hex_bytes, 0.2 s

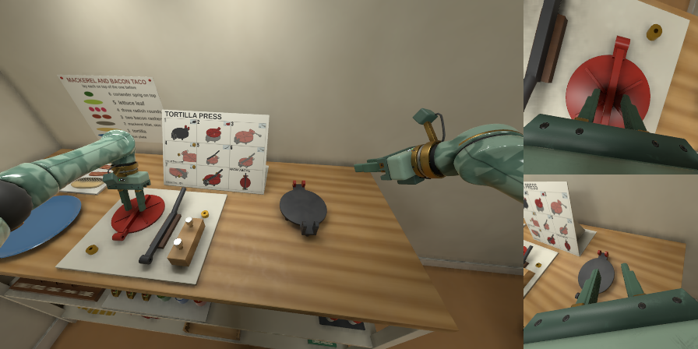R 271 280 376, -35 62 71, 90 -1 44, 38. L -428 474 401, -1 94 -34, -100 1 4, 38. Base. Head 11 40. Camera 518, 0 64 77, 100 0 0

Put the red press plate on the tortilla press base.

800800800800800800A877FB80684F800800800A6D800800800800800
